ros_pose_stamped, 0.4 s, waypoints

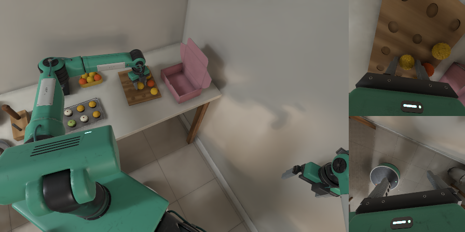R 448 -530 1123, 0 0 -100, 0 -100 0, 110. L 660 320 875, 1 -1 -100, 92 -40 1, 48. Base. Camera 79 -161 1785, 48 19 -86, 50 -86 9
right_pose: {position: {x: 0.4479, y: -0.5300, z: 1.1227}, orientation: {x: -1.000, y: 0.000, z: 0.001, w: 0.001}}
right_gripper: {position: 0.1100}
left_pose: {position: {x: 0.6595, y: 0.3198, z: 0.8747}, orientation: {x: 0.836, y: 0.549, z: 0.001, w: 0.006}}
left_gripper: {position: 0.0477}
base: {forward: 0.0000, left: 0.0000, turn_left: 0.000}

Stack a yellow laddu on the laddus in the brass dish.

right_pose: {position: {x: 0.4479, y: -0.5301, z: 1.1226}, orientation: {x: -1.000, y: 0.000, z: 0.000, w: 0.000}}
left_pose: {position: {x: 0.6592, y: 0.3195, z: 0.8736}, orientation: {x: 0.836, y: 0.549, z: 0.001, w: 0.006}}
left_gripper: {position: 0.0447}
base: {forward: -0.0001, left: 0.0002, turn_left: 0.000}
